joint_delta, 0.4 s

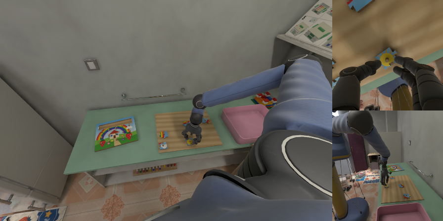R joints 83 73 -121 120 -56 -20 -84, 484 -479 58, 1 0 -100, -82 -57 -1, 32, tips 0 -28 177, 15 27 178, -15 26 178. Torso joints 824. Base. Head -31 45. Camera 125 -51 902, 60 -36 -71, -51 -86 0

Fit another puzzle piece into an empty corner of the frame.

R500498500498500501501501t500500500i500500500m500500500 B500500500
